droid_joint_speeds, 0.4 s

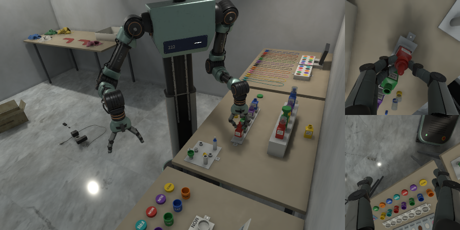R joints 0 37 109 39 -105 -90, 410 -387 222, 0 0 -100, -21 98 0, 126, tips 0 -75 146, 12 74 147, -12 74 147. L joints -20 -5 114 -8 -94 67, 307 228 98, 0 5 -100, -35 -94 -4, 20, tips 0 18 145, 12 -18 146, -12 -18 147. Torso joints 901. Base. Camera 1266 -302 897, -82 14 -55, 23 97 -9

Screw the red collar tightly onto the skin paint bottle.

[0.00, 0.00, 0.00, 0.00, 0.00, 0.00, 0.00, 0.000, 0.000, 0.000, 0.000, 0.000, 0.000, 0.000, 0.000, 0.000, -0.08, 0.05, 0.06, 0.10, 0.10, -2.03, 0.96, 0.000, 0.000, 0.000, 0.000, 0.000, 0.000, 0.000, 0.000, 0.000, 0.000, 0.000, 0.000, 0.000]
